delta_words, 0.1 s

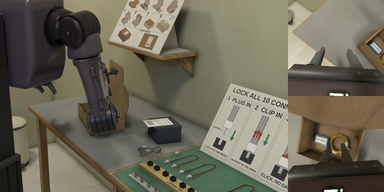R -167 531 1543, 14 89 43, 64 25 -73, 26. L -444 511 1661, 28 78 56, 93 -7 -37, 60. Base. Camera 1452, 1 30 95, 100 -3 0

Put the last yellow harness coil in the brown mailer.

R right 32 down 6 near 42 tipnear 1 cw 4 L right 0 B500500500
